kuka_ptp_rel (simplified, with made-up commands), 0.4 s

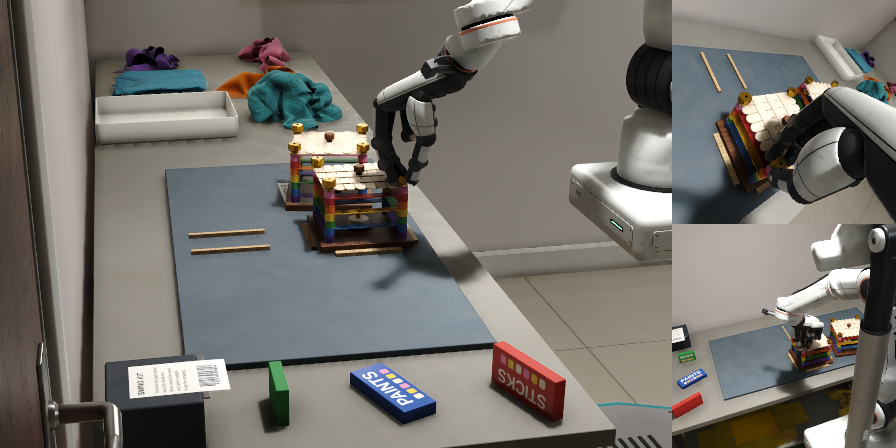R joints -19 1 127 -64 60 89, 531 32 142, 1 0 -100, 57 -82 0, 11, tips 20 50 176, 34 81 178, 8 84 177, -15 61 79, -31 59 72. Torso joints 482. Base. Camera 981 1706 711, -18 -92 -36, -98 20 0

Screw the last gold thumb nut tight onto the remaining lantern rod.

PTP_REL {A1 0.75, A2 15.37, A3 -19.90, A4 4.08, A5 34.15, A6 15.93}
GRIP(0.0)
SET_thumb({thumb_x 1.3, thumb_y 0.4, thumb_z -0.1})
SET_index({index_x -0.3, index_y -1.1, index_z 0.1})
